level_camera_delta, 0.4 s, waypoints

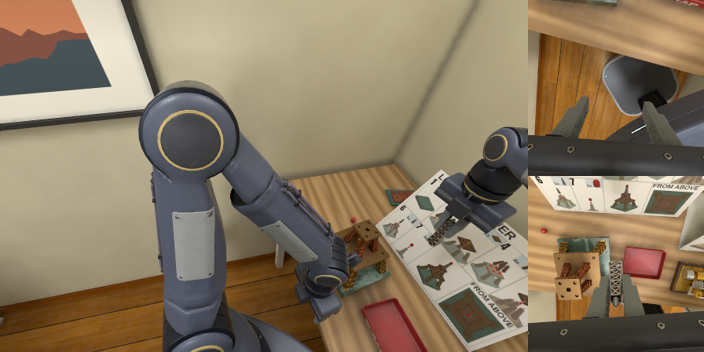R 407 461 294, 0 100 -1, 42 -1 -91, 14. L 111 619 190, 0 100 0, 37 0 -93, 68. Base. Camera 800, 0 71 71, 100 0 0

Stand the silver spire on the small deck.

R417512557500507500486 L500500500
